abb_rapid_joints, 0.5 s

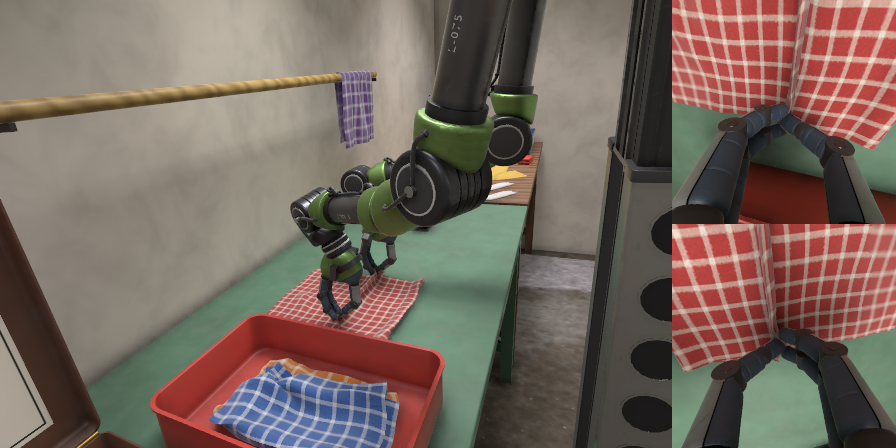R joints -4 -1 82 3 -110 6, 415 -194 42, 19 0 -98, 98 -2 19, 0, tips 0 -7 144, 12 2 146, -12 3 146. L joints -28 8 71 13 -105 28, 419 25 41, 18 0 -98, -98 2 -18, 0, tips 0 6 144, 12 -4 146, -12 -3 145. Torso joints 782. Base. Camera 39 716 521, 44 -84 -33, -90 -43 -10
T_ROB_R: MoveAbsJ [-4.1,-1.2,81.9,2.9,-109.8,5.6], vmax, fine, tool0;
T_ROB_R: g_MoveTo 0.0;
T_ROB_R: Set_thumb [0.0,-7.0,144.0];
T_ROB_R: Set_index [11.5,2.3,146.0];
T_ROB_R: Set_middle [-11.5,2.8,145.8];
T_ROB_L: MoveAbsJ [-28.2,7.8,71.0,13.4,-105.3,27.6], vmax, fine, tool0;
T_ROB_L: g_MoveTo 0.0;
T_ROB_L: Set_thumb [0.0,5.5,144.1];
T_ROB_L: Set_index [11.5,-3.7,146.0];
T_ROB_L: Set_middle [-11.5,-2.5,145.3];
Set_torso [781.8];
Set_base [0.0,0.0,0.0];

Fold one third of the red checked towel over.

T_ROB_R: MoveAbsJ [-3.8,3.0,74.5,2.7,-109.1,5.0], vmax, fine, tool0;
T_ROB_R: Set_thumb [0.0,20.9,126.5];
T_ROB_R: Set_index [11.5,-21.0,132.0];
T_ROB_R: Set_middle [-11.5,-19.2,132.8];
T_ROB_L: MoveAbsJ [-27.0,11.8,62.9,13.5,-103.7,25.8], vmax, fine, tool0;
T_ROB_L: g_MoveTo 0.5;
T_ROB_L: Set_thumb [0.0,-22.2,125.7];
T_ROB_L: Set_index [11.5,20.0,132.0];
T_ROB_L: Set_middle [-11.5,19.1,132.6];
Set_base [0.0,-0.1,0.0];
